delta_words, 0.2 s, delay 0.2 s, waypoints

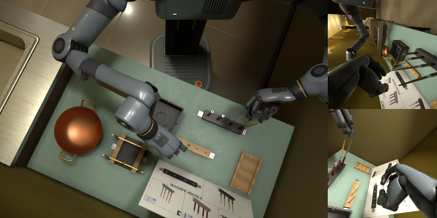R 26 872 26, 12 99 -9, 75 -14 -64, 4, tips 17 32 108, 25 60 109, 6 44 75, -13 40 67. L 302 860 113, -28 65 -71, 93 0 -36, 20, tips 17 -28 123, 25 -65 125, 6 -65 125, -13 -40 67. Base. Camera 1159, 0 99 16, 100 0 0

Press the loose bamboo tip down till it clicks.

R right 1 tipaway 0 open 1t500500500i500500500m500500499r500500500 L left 1 down 14 away 8 tipaway 0 open 1t500500500i500499500m500500500r500500500 B501500500
